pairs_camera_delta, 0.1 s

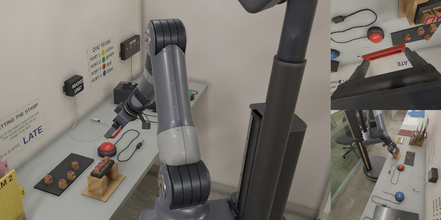R -196 69 1306, -58 56 59, -35 48 -80, 97. Base. Camera 853, 3 -88 -48

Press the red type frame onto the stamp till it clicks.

position x=-1 y=+0 z=+0 rotation rx=-0.1 ry=+0.0 rz=+0.0 grip=-10 | base forward=+28 left=+26 turn_left=-0.1
